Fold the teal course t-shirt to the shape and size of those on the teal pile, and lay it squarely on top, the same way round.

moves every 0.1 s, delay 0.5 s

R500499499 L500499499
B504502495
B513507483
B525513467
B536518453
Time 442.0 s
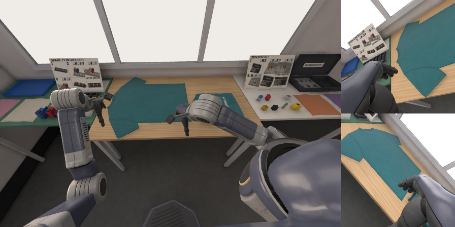C549 R512616335500600500469500595096t515488623i521606624m504606625r487607622l472604602e590601301 L416618350500600500531500405096t515512623i521394624m504394625r487393622l472396602e432619269

B544522444
R497501502 B547523441
B546522442
B540519449
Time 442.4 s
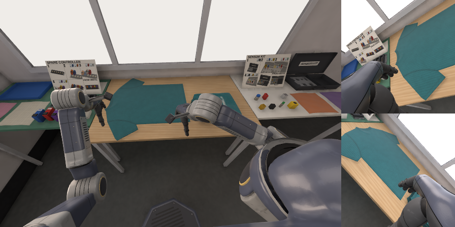C549 R512616336500600500469500595096t515488623i521606624m504606625r487607622l472604602e589601304 L415618351500600500531500405096t515512623i521394624m504394625r487393622l472396602e431619269

B530515460
B518509476
hold
L502498495
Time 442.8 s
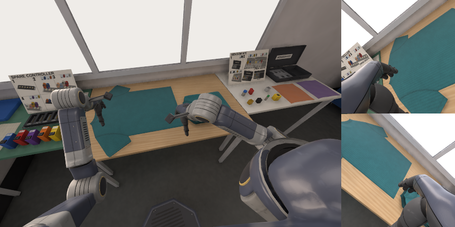C549 R513616336500600499469501595096t515488623i521606624m504606625r487607622l472604602e591601301 L416619351500600500531500405096t515512623i521394624m504394625r487393622l472396602e434619266

hold
hold
hold
hold
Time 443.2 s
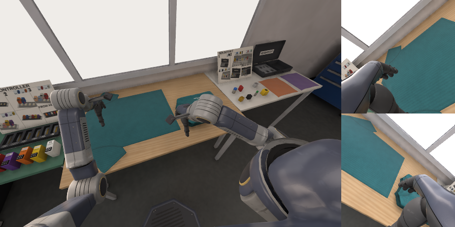C549 R513616334500600499469501595096t515488623i521606624m504606625r487607622l472604602e591601300 L416619349500600500531500405096t515512623i521394624m504394625r487393622l472396602e433619267

hold
hold
hold
hold
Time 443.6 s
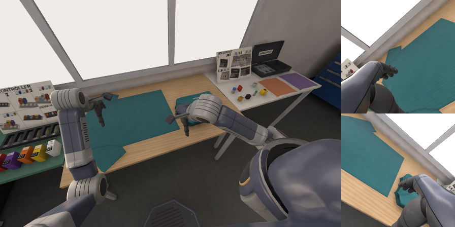C549 R512616335500600500469500595096t515488623i521606624m504606625r487607622l472604602e590601302 L416618350500600500531500405096t515512623i521394624m504394625r487393622l472396602e432620270

R500500499
R499505500e499505501 L499505500e500504501
R499512499e499512501 L499512499e500512501
R500518499e500519501 L500518499e500518500
